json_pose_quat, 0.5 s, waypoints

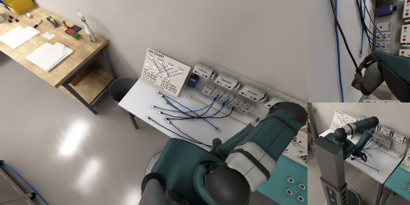R 318 -123 922, 14 -61 -78, 91 40 -15, 3, tips 18 35 106, 19 59 107, 7 45 62. Base. Camera -6 204 1846, 38 22 -90, 50 -86 0
{"arm": {"position": [0.318, -0.123, 0.922], "rotation": [0.234, 0.495, 0.802, -0.239], "gripper": 0.003, "thumb": [0.018, 0.035, 0.106], "index": [0.019, 0.059, 0.107], "middle": [0.007, 0.045, 0.062]}, "base": [0.000, 0.000, 0.000]}

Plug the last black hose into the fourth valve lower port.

{"arm": {"position": [0.435, -0.159, 0.938], "rotation": [0.192, 0.217, 0.893, -0.344], "gripper": 0.000, "thumb": [0.019, 0.048, 0.099], "index": [0.020, 0.048, 0.101], "middle": [0.007, 0.045, 0.063]}}
